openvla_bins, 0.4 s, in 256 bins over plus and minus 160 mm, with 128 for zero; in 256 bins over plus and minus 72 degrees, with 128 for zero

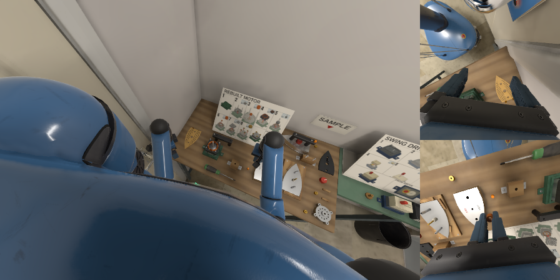R 252 104 780, 1 46 89, -89 -40 21, 15. L -208 49 813, 0 45 89, -47 -79 40, 94. Base. Camera 903, 0 -46 -89

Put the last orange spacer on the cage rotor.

50 91 144 128 110 92 18 128 128 128 128 128 128 254 128 128 128
